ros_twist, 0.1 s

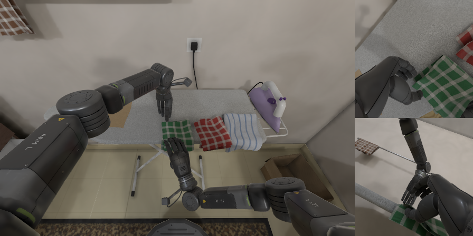R 422 40 899, 89 40 -21, 19 9 98, 40, tips 15 19 125, 21 74 126, 4 75 125, -13 76 122, -27 77 109. L 566 46 929, -53 3 -85, -85 5 53, 41, tips 15 -19 125, 21 -75 126, 4 -75 125, -12 -75 122, -27 -77 109. Base. Head 0 49. Camera 71 -1 1484, 66 0 -75, 0 -100 0

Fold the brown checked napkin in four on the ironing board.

right_twist: {linear: {x: -0.073, y: -0.004, z: 0.005}, angular: {x: -0.09, y: 0.06, z: 0.00}}
right_gripper: {position: 0.041}
right_thumb: {thumb_x: 0.000, thumb_y: 0.000, thumb_z: 0.000}
right_index: {index_x: 0.000, index_y: 0.000, index_z: 0.000}
right_middle: {middle_x: 0.000, middle_y: 0.000, middle_z: 0.000}
right_ring: {ring_x: 0.000, ring_y: 0.000, ring_z: 0.000}
right_little: {little_x: 0.000, little_y: 0.000, little_z: 0.000}
left_twist: {linear: {x: 0.024, y: 0.019, z: 0.065}, angular: {x: 0.04, y: -0.25, z: 0.01}}
left_gripper: {position: 0.041}
left_thumb: {thumb_x: 0.000, thumb_y: 0.000, thumb_z: 0.000}
left_index: {index_x: 0.000, index_y: 0.000, index_z: 0.000}
left_middle: {middle_x: 0.000, middle_y: 0.000, middle_z: 0.000}
left_ring: {ring_x: 0.000, ring_y: 0.000, ring_z: 0.000}
left_little: {little_x: 0.000, little_y: 0.000, little_z: 0.000}
cmd_vel: {linear: {x: 0.000, y: 0.000}, angular: {z: 0.00}}
head: {pan: 0.00, tilt: 0.00}
